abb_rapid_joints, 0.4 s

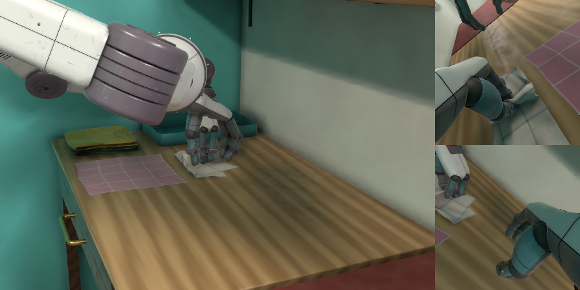R joints 77 31 -90 105 32 -67 69, 660 31 121, 0 -1 -100, 97 26 0, 62, tips 21 17 153, 30 99 154, 6 99 154. L joints 48 30 -26 64 74 -86 -83, 724 290 26, 1 1 -100, -2 100 1, 0, tips 22 -45 154, 31 -64 155, 10 -63 155. Torso joints 552. Base. Camera 288 -1158 543, 30 91 -30, 95 -31 1
T_ROB_R: MoveAbsJ [76.8,31.5,-90.4,104.9,32.3,-67.0,69.4], vmax, fine, tool0;
T_ROB_R: g_MoveTo 62.0;
T_ROB_R: Set_thumb [21.2,17.0,153.1];
T_ROB_R: Set_index [30.0,99.3,154.2];
T_ROB_R: Set_middle [6.0,99.4,154.3];
T_ROB_L: MoveAbsJ [47.8,29.7,-25.9,63.6,74.5,-86.0,-83.2], vmax, fine, tool0;
T_ROB_L: g_MoveTo 0.0;
T_ROB_L: Set_thumb [22.3,-44.9,154.1];
T_ROB_L: Set_index [31.0,-63.9,155.3];
T_ROB_L: Set_middle [10.0,-63.4,155.1];
Set_torso [551.9];
Set_base [0.0,0.0,0.0];

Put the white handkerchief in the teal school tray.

T_ROB_R: MoveAbsJ [76.8,31.4,-90.5,104.9,32.3,-67.0,69.4], vmax, fine, tool0;
T_ROB_R: g_MoveTo 61.8;
T_ROB_R: Set_thumb [21.3,16.8,153.1];
T_ROB_R: Set_index [30.0,99.5,154.2];
T_ROB_L: MoveAbsJ [48.2,32.0,-24.2,71.2,75.3,-88.9,-76.3], vmax, fine, tool0;
T_ROB_L: Set_thumb [25.9,-85.2,135.9];
T_ROB_L: Set_index [27.8,-37.5,142.3];
T_ROB_L: Set_middle [6.9,-49.8,147.9];
Set_base [0.0,0.1,0.0];
